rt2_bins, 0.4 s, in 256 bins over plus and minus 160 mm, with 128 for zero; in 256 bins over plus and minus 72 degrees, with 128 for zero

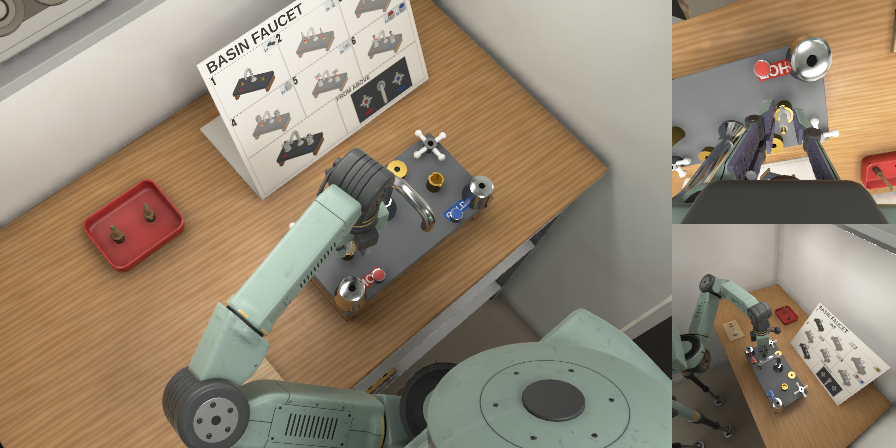R 524 -86 125, 0 0 -100, 24 97 0, 24. Base. Camera 222 269 1328, 27 -28 -92, -64 -77 5

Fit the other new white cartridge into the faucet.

0 126 136 163 128 128 128 204 128 128 128
